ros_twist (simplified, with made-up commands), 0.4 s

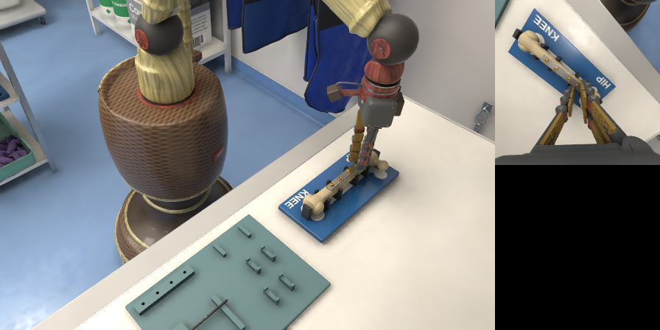R 652 -134 78, 0 0 -100, -45 90 0, 13. Base. Camera 757 -825 730, -34 61 -72, 88 48 0

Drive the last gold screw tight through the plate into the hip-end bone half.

twist: {linear: {x: -0.010, y: 0.007, z: -0.001}, angular: {x: -0.02, y: 0.00, z: 1.92}}
gripper: {position: 0.013}
cmd_vel: {linear: {x: 0.000, y: 0.000}, angular: {z: 0.000}}
